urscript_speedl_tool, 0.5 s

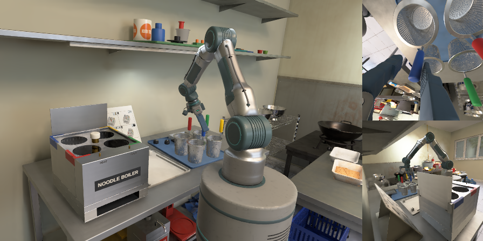R 160 403 1328, 46 89 4, -9 0 100, 46. Base. Camera 602, 2 27 96, 100 -6 0

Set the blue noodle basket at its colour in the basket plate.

speedl(in_tool([-0.003, -0.008, -0.004, -0.01, 0.02, 0.01]), a=5)
rq_move(238)
set_base([0.000, 0.000, 0.000])
